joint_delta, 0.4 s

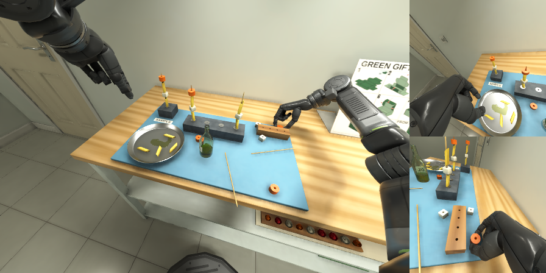R joints 87 54 -61 48 113 -89 -41, 574 -413 27, -25 28 -93, 74 67 0, 12, tips 16 27 125, 15 64 126, 7 44 74, -10 41 66, -22 39 59. L joints 149 39 -107 106 94 -79 90, 507 128 251, 9 -24 -97, -94 -34 0, 9, tips 15 -30 124, 15 -64 126, 7 -44 74, -10 -40 66, -21 -39 60. Torso joints 183. Base. Head -8 35. Camera 162 -13 408, 71 -11 -70, -14 -99 2

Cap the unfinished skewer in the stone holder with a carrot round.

R529495505494490475516488t500506499i501494499m500500496r500500496l501500497 L500500500500500500500501t500500500i500500500l499500500 B500500500
